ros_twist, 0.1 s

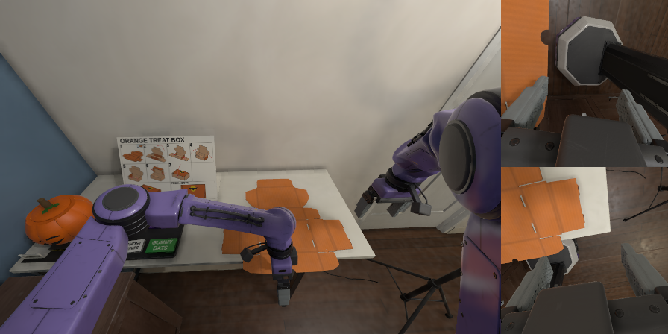R 430 -400 205, 0 0 -100, 0 -100 0, 94. L 299 -98 72, -30 -8 -95, -95 4 30, 94. Base. Camera 135 -4 646, 76 -3 -64, -4 -100 0

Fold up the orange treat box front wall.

right_twist: {linear: {x: 0.000, y: 0.000, z: 0.000}, angular: {x: 0.00, y: 0.00, z: 0.00}}
right_gripper: {position: 0.094}
left_twist: {linear: {x: 0.106, y: 0.013, z: 0.029}, angular: {x: 0.12, y: -0.59, z: 0.07}}
left_gripper: {position: 0.094}
cmd_vel: {linear: {x: 0.000, y: 0.000}, angular: {z: 0.00}}
